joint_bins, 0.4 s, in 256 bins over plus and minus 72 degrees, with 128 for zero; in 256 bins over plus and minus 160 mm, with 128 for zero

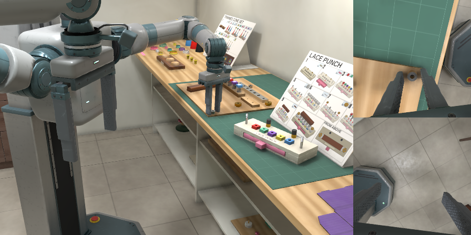R joints -2 116 21 119 -58 92 -145, 400 -450 1072, 0 0 -100, 0 -100 0, 128. L joints 93 75 -97 133 -92 87 25, 422 378 825, 0 0 -100, -55 -84 0, 36. Torso joints 588. Base. Camera 774 -987 1382, -32 86 -39, 94 35 0

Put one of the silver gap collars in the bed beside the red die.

128 128 128 128 128 128 128 255 128 128 128 128 128 128 128 0 128 128 128 128
